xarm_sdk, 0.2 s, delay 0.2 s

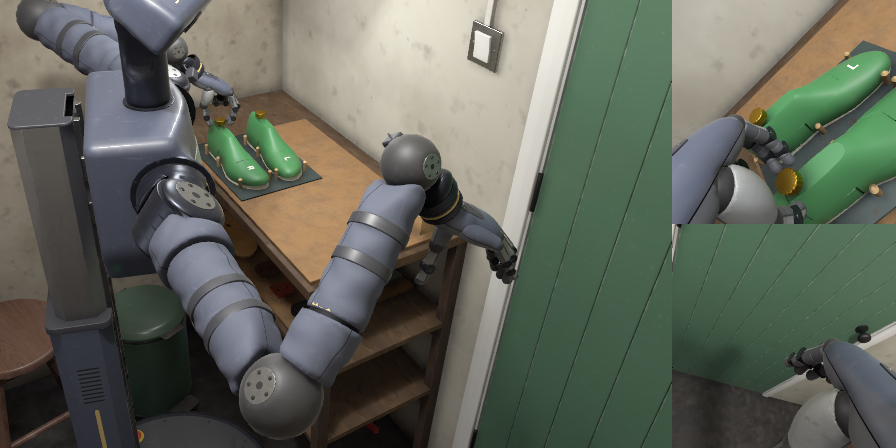R 448 -377 321, 0 0 -100, 100 0 0, 96, tips 15 -12 123, 21 106 124, 4 106 125, -13 107 122, -28 104 102. L 226 572 116, -1 1 -100, -99 -15 1, 35, tips 15 -22 124, 24 -72 126, 6 -72 126, -10 -40 66, -21 -39 60. Base. Camera 42 -1061 925, 25 78 -57, 96 -27 5
right.set_servo_cartesian([448.2, -376.8, 320.6, 180.0, 0.0, 90.0])
right.set_gripper_position(850)
right.move_thumb(14.9, -12.1, 123.1)
right.move_index(21.1, 105.7, 124.2)
right.move_middle(3.9, 106.3, 125.3)
right.move_ring(-12.5, 106.7, 121.6)
right.move_little(-28.2, 104.4, 102.2)
left.set_servo_cartesian([225.5, 571.8, 115.7, 179.4, 0.4, -81.3])
left.set_gripper_position(312)
left.move_thumb(15.1, -22.0, 124.2)
left.move_index(23.7, -72.2, 125.7)
left.move_middle(5.9, -72.2, 125.6)
left.move_ring(-9.8, -40.3, 65.9)
left.move_little(-21.4, -38.7, 59.7)
base.move(0.0, 0.0, 0.0)

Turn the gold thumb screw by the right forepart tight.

right.set_servo_cartesian([448.4, -376.5, 320.7, 180.0, 0.0, 90.0])
left.set_servo_cartesian([225.9, 570.5, 115.2, 179.8, 0.1, -59.4])
left.set_gripper_position(315)
left.move_thumb(15.0, -22.1, 124.2)
left.move_index(23.6, -72.3, 125.7)
left.move_ring(-9.8, -40.3, 66.0)
left.move_little(-21.2, -38.6, 59.7)
